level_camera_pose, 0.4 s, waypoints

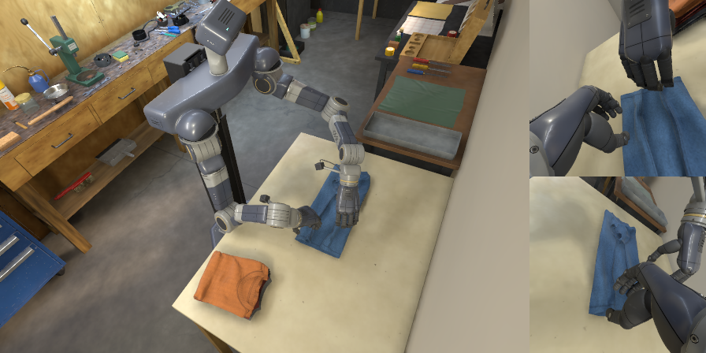R 38 985 617, 0 100 0, 76 0 65, 35, tips 15 22 125, 21 72 125, 4 72 125, -13 73 122, -27 74 109. L 172 970 639, -1 100 0, 19 0 98, 35, tips 15 -22 124, 21 -72 125, 4 -72 125, -13 -73 122, -28 -74 109. Base. Camera 1859, -8 75 66, 99 10 0
R509746404500600500576500565035t500500500i500500500m500500500r500500500l500500500 L543742410499600500519500598035t500500500i500500500m500500500r500500500l500500500 B500500500

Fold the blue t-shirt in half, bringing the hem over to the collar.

R509752406501600502554498584035 L538752392499600499548502588035
